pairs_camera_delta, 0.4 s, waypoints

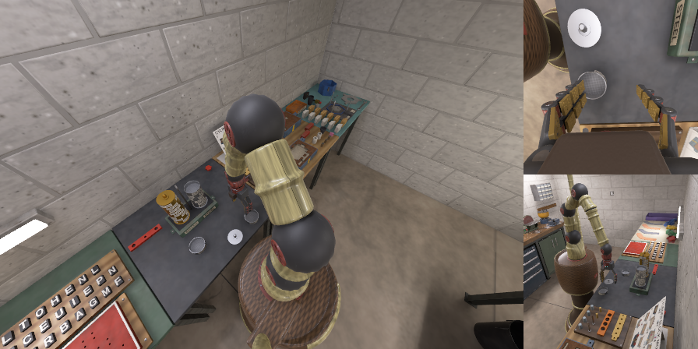R -112 164 936, -1 63 78, -77 -50 40, 96. Base. Camera 961, 0 -62 -79

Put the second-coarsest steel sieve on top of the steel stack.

position x=+58 y=+49 z=+33 rotation rx=+0.2 ry=+0.4 rz=-0.2 | base forward=+0 left=+0 turn_left=+0.0
